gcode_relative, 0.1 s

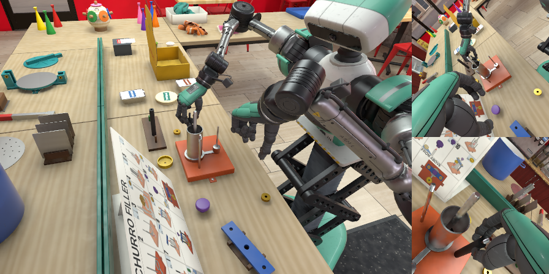R 530 -156 136, 2 3 -100, 98 21 3, 10, tips 14 34 124, 24 58 125, 6 60 124, -10 43 56, -22 42 51. L 483 217 317, 0 0 -100, -3 100 0, 45, tips 15 -17 124, 23 -77 125, 6 -77 125, -10 -40 66, -21 -39 59. Base. Camera 736 607 690, -26 -74 -62, -95 30 4

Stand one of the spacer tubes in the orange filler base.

T1 G91 G1 X0.0 Y0.0 Z0.0 A0.0 B0.0 C0.0 S12.1
T1 M100 (index) 0.0 1.5 0.4
T1 M100 (middle) 0.0 1.2 0.1
T2 G91 G1 X0.0 Y0.0 Z0.0 A0.0 B0.0 C0.0 S45.0
